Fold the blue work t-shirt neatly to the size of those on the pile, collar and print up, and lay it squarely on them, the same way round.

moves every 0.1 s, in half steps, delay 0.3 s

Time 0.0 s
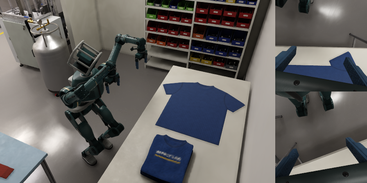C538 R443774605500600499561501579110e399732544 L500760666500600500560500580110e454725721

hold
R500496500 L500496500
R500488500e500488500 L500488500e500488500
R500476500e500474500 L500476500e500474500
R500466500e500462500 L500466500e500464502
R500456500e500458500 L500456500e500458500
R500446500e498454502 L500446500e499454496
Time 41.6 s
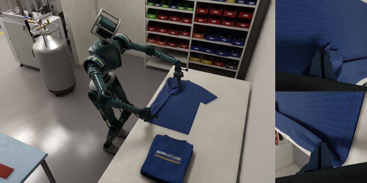C538 R518829583529573562497566425004e434753555 L589826674507579439436457436004e522770748

R511504494 L518504496509494496500
R509502494 L514504497508496498500
L510502498
hold
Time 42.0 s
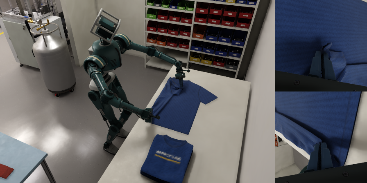C538 R521830582528574561494565424004e437754557 L594828672513584447439465429004e524768742

hold
hold
hold
L494500501504502499500e494514499
R498502500 L489500504507504496500e485532499
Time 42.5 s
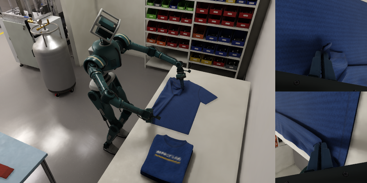C538 R521830581528574561494565424004e439755557 L596828672514585449439467428004e525767739

R496502501 L482502504509506496500e478550490
R494500501 L482502514512506498500e472554483
R496500501 L481504518514506499500e475542489
R496500501 L479504519516506497500e484526499
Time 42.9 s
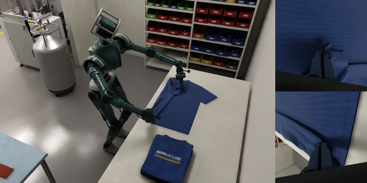C538 R521830581528574561494565424004e439755557 L594828672514586452437470428004e524771739

R494500501 L480502514516506497500e488518502
L480500512514506497500e490516500
R496500501 L484502510512506500500e492512500
Re502492498 L487502509508504498500e496508501
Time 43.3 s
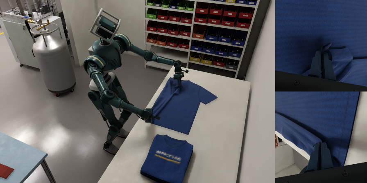C538 R520830582528574561494565424004e438755557 L590829675513590459434477429004e519779737

L493502506504502499500
hold
hold
hold
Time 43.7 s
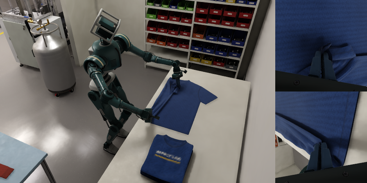C538 R520830582528574561494565424004e437754556 L586829677513593466431484430004e517782738

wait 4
R494494501497496496500 L494486501496508501500
R489488504496488491500 L486472503490514502500
R487484505495484487500 L483466506486516503500
R487484507495484487500 L481466506484518503500
